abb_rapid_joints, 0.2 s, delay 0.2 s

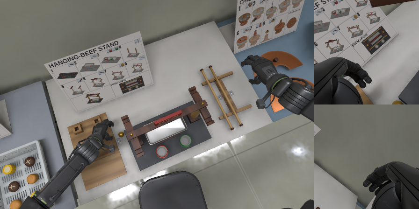R joints 117 86 -121 123 48 -41 53, 521 -339 373, 34 3 -94, 94 8 34, 48, tips 7 9 104, 18 70 105, 3 70 105, -10 69 102, -23 71 91. L joints 46 58 -80 103 35 -34 62, 493 203 112, -3 -25 -97, -99 15 -1, 42, tips 13 -12 104, 20 -66 105, 6 -67 105, -8 -34 55, -18 -33 50. Torso joints 843. Base. Camera 295 45 1047, 27 -7 -96, -25 -97 0
T_ROB_R: MoveAbsJ [117.2,85.7,-121.2,122.8,47.7,-40.9,52.7], vmax, fine, tool0;
T_ROB_R: g_MoveTo 48.5;
T_ROB_R: Set_thumb [6.9,9.3,103.7];
T_ROB_R: Set_index [18.1,70.3,104.9];
T_ROB_R: Set_middle [3.0,70.4,104.8];
T_ROB_R: Set_ring [-10.5,69.4,102.3];
T_ROB_R: Set_little [-23.4,71.1,91.4];
T_ROB_L: MoveAbsJ [45.8,58.4,-79.7,103.5,34.7,-33.7,61.5], vmax, fine, tool0;
T_ROB_L: g_MoveTo 41.7;
T_ROB_L: Set_thumb [12.6,-12.3,104.2];
T_ROB_L: Set_index [19.8,-66.3,105.1];
T_ROB_L: Set_middle [5.6,-66.8,104.9];
T_ROB_L: Set_ring [-8.4,-34.0,55.3];
T_ROB_L: Set_little [-18.0,-32.8,50.0];
Set_torso [842.6];
Set_base [0.0,0.0,0.0];

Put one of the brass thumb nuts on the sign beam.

T_ROB_R: MoveAbsJ [117.2,85.7,-121.3,122.7,47.7,-40.9,52.7], vmax, fine, tool0;
T_ROB_R: g_MoveTo 48.3;
T_ROB_R: Set_thumb [6.6,8.9,103.8];
T_ROB_R: Set_index [17.8,70.7,104.9];
T_ROB_R: Set_middle [3.0,70.7,104.4];
T_ROB_R: Set_ring [-10.4,69.7,102.3];
T_ROB_L: MoveAbsJ [39.7,57.0,-75.3,103.6,27.0,-36.5,73.0], vmax, fine, tool0;
T_ROB_L: g_MoveTo 41.5;
T_ROB_L: Set_thumb [12.4,-12.1,104.2];
T_ROB_L: Set_index [20.3,-67.0,105.5];
T_ROB_L: Set_middle [5.8,-66.7,104.9];
T_ROB_L: Set_ring [-8.5,-34.4,55.3];
T_ROB_L: Set_little [-17.3,-32.8,50.1];
Set_base [0.2,-0.1,0.0];
